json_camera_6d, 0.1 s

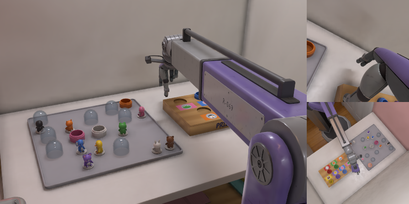R 43 -54 1313, 0 90 43, -10 -43 90, 82, tips 15 -1 122, 24 95 122, 6 96 123, -8 31 77, -18 32 67. Base. Camera 605, 0 -90 -43
{"arm": {"position": [0.043, -0.054, 1.313], "rotation": [-0.995, 0.043, -0.089, -0.099, -0.428, 0.898], "gripper": 0.082, "thumb": [0.015, -0.001, 0.122], "index": [0.024, 0.095, 0.122], "middle": [0.006, 0.096, 0.123], "ring": [-0.008, 0.031, 0.077], "little": [-0.018, 0.032, 0.067]}, "base": [0.000, 0.000, 0.000]}

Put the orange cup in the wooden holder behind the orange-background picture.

{"arm": {"position": [-0.013, -0.054, 1.311], "rotation": [-0.997, 0.035, -0.074, -0.082, -0.428, 0.900], "gripper": 0.082, "thumb": [0.015, -0.001, 0.122], "index": [0.024, 0.095, 0.121], "middle": [0.006, 0.096, 0.122], "ring": [-0.008, 0.031, 0.077], "little": [-0.018, 0.032, 0.071]}, "base": [0.000, 0.000, 0.001]}
